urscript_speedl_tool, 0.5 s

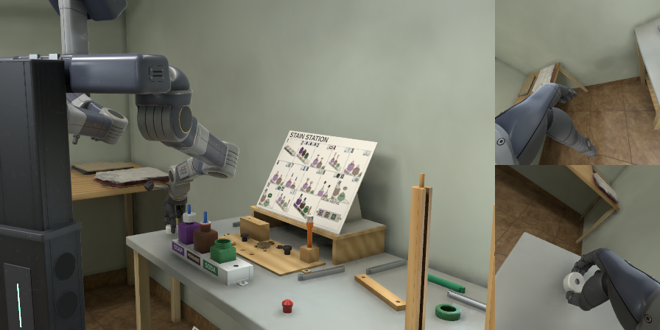R -266 531 1832, 0 100 0, -32 0 95, 34, tips 15 20 124, 24 69 126, 7 70 125, -10 40 65, -21 39 59. L -578 236 1945, 0 100 0, -45 0 -89, 96, tips 15 12 123, 21 -106 124, 4 -106 125, -13 -107 122, -28 -104 102. Base. Camera 564, 0 17 99, 100 0 0

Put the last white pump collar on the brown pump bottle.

speedl(in_tool([-0.010, -0.081, -0.204, 0.00, -0.01, -0.55]), a=5) # right
rq_move(206) # right
set_thumb([0.000, 0.006, -0.001]) # right
set_index([0.000, -0.005, -0.003]) # right
set_middle([-0.001, -0.007, -0.002]) # right
set_ring([0.000, 0.000, -0.008]) # right
set_little([0.001, 0.001, -0.005]) # right
speedl(in_tool([0.000, 0.000, 0.000, 0.00, 0.00, 0.00]), a=5) # left
rq_move(0) # left
set_thumb([0.000, 0.000, 0.000]) # left
set_index([0.000, 0.000, 0.000]) # left
set_middle([0.000, 0.000, 0.000]) # left
set_ring([0.000, 0.000, 0.000]) # left
set_little([0.000, 0.000, 0.000]) # left
set_base([0.000, 0.000, 0.000])
